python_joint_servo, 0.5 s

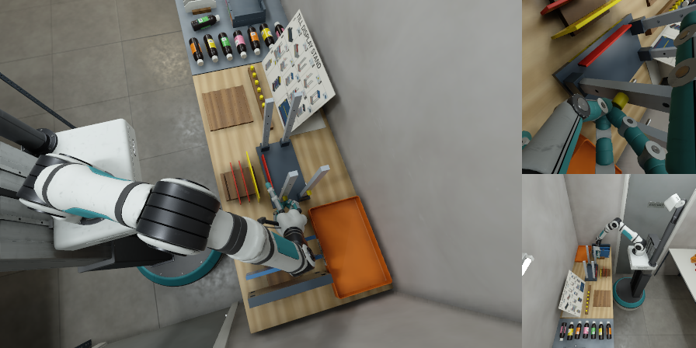R joints 32 57 91 52 63 -76, 583 -119 146, 18 71 -68, 97 0 25, 1, tips 0 -8 146, 103 -33 138, 1 6 146, -11 3 150, -103 -33 138. Torso joints 838. Base. Camera 423 -254 1026, 11 29 -95, 96 -27 3
arm.servo_j([0.558, 1.001, 1.594, 0.909, 1.092, -1.332])
arm.gripper.move(0.001)
arm.move_thumb(0.000, -0.008, 0.146)
arm.move_index(0.103, -0.033, 0.138)
arm.move_middle(0.001, 0.006, 0.146)
arm.move_ring(-0.011, 0.003, 0.150)
arm.move_little(-0.103, -0.033, 0.138)
torso.move(0.838)
base.move(0.000, 0.000, 0.000)

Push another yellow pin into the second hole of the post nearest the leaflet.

arm.servo_j([0.580, 1.017, 1.560, 0.886, 1.117, -1.325])
arm.gripper.move(0.013)
arm.move_thumb(0.000, -0.015, 0.147)
arm.move_index(0.110, -0.036, 0.131)
arm.move_middle(0.009, 0.012, 0.147)
arm.move_ring(-0.009, 0.011, 0.147)
arm.move_little(-0.113, -0.036, 0.129)
